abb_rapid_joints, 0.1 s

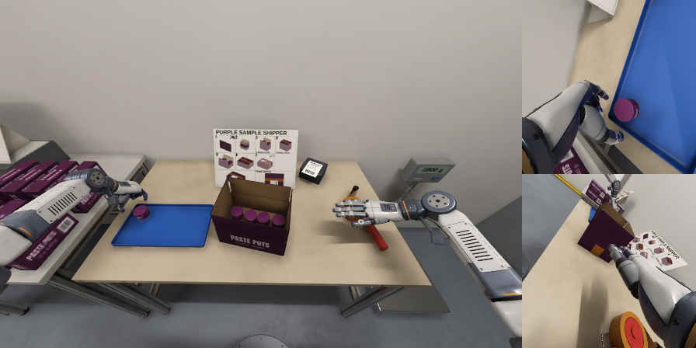R joints 6 52 -2 90 104 -79 -75, 463 -352 126, 8 27 -96, 28 92 28, 28, tips 56 104 75, 27 143 97, 4 150 106, -17 144 98, -39 120 88. L joints 49 61 -55 61 83 -53 -46, 594 543 86, -5 29 -95, -82 54 20, 52, tips 15 -1 124, 14 -92 126, 6 -44 74, -10 -40 66, -21 -39 60. Torso joints 751. Base. Head 0 43. Camera 133 0 688, 73 0 -68, 0 -100 0
T_ROB_R: MoveAbsJ [6.4,52.4,-1.6,89.9,103.5,-79.2,-75.0], vmax, fine, tool0;
T_ROB_R: g_MoveTo 28.0;
T_ROB_R: Set_thumb [55.5,103.8,74.7];
T_ROB_R: Set_index [27.1,143.1,96.8];
T_ROB_R: Set_middle [4.4,150.5,105.8];
T_ROB_R: Set_ring [-17.2,144.4,97.9];
T_ROB_R: Set_little [-39.0,120.4,88.4];
T_ROB_L: MoveAbsJ [49.2,60.6,-55.3,61.0,83.1,-52.6,-46.3], vmax, fine, tool0;
T_ROB_L: g_MoveTo 51.6;
T_ROB_L: Set_thumb [14.9,-1.3,124.4];
T_ROB_L: Set_index [14.5,-92.3,125.7];
T_ROB_L: Set_middle [6.1,-43.7,74.2];
T_ROB_L: Set_ring [-9.7,-40.2,65.9];
T_ROB_L: Set_little [-21.1,-38.7,59.9];
Set_torso [751.1];
Set_base [0.0,0.0,0.0];
Set_head [0.0,42.9];

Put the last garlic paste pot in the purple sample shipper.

T_ROB_R: g_MoveTo 28.4;
T_ROB_R: Set_thumb [55.8,104.0,75.0];
T_ROB_R: Set_index [26.3,142.6,97.3];
T_ROB_R: Set_middle [4.8,154.1,101.1];
T_ROB_R: Set_little [-39.5,122.7,85.1];
T_ROB_L: MoveAbsJ [48.0,59.9,-55.3,60.4,83.1,-51.2,-46.5], vmax, fine, tool0;
T_ROB_L: g_MoveTo 48.0;
T_ROB_L: Set_thumb [14.9,-5.8,124.9];
T_ROB_L: Set_index [15.0,-89.3,126.2];
T_ROB_L: Set_middle [6.2,-43.9,73.6];
T_ROB_L: Set_ring [-9.8,-40.2,65.4];
T_ROB_L: Set_little [-20.9,-39.2,59.0];
Set_base [0.0,0.1,0.0];
Set_head [0.1,42.9];
